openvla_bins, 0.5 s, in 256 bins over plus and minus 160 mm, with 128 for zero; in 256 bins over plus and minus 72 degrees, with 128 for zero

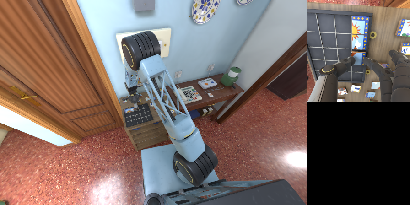R -184 35 1044, 0 62 78, -32 -74 59, 21, tips 0 -22 176, 30 94 176, 0 22 179, -30 94 176. Camera 893, 0 -62 -78

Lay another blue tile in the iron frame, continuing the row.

128 134 137 128 129 129 10 128 122 129 128 141 121 128 137 130 128 141 121
